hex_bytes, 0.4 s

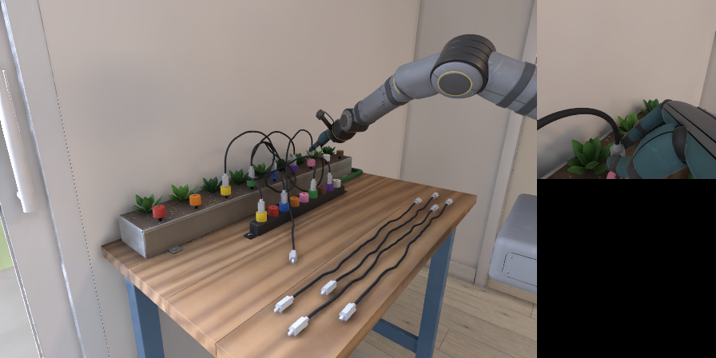R 144 221 1035, -65 69 33, 39 -8 92, 2, tips 14 29 104, 13 51 106, 6 38 53. Base. Camera 354, 0 30 95, 100 1 0

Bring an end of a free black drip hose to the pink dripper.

7D87E9820800800800FFF800800800800800800800800800800800800
